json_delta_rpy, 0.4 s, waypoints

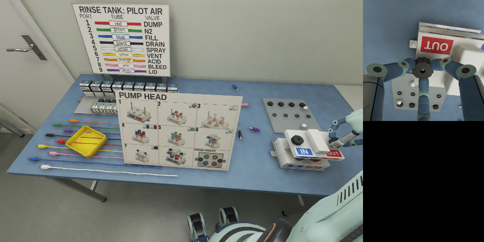R 215 -393 137, 0 0 -100, 60 80 0, 28, tips 0 -23 146, 18 11 146, -19 12 146. Base. Head -10 53. Camera 48 197 610, 59 -11 -80, -17 -98 0

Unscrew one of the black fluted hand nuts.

{"arm": {"position": {"x": -1.0, "y": 0.0, "z": 1.0}, "rotation": {"roll": 0.0, "pitch": 0.0, "yaw": 41.0}, "grip": 0.10, "thumb": {"thumb_x": 0.0, "thumb_y": 21.5, "thumb_z": -9.9}, "index": {"index_x": -24.8, "index_y": -15.0, "index_z": -15.9}, "middle": {"middle_x": 26.7, "middle_y": -15.3, "middle_z": -16.9}}, "base": {"forward": 0.0, "left": -0.1, "turn_left": 0.0}}
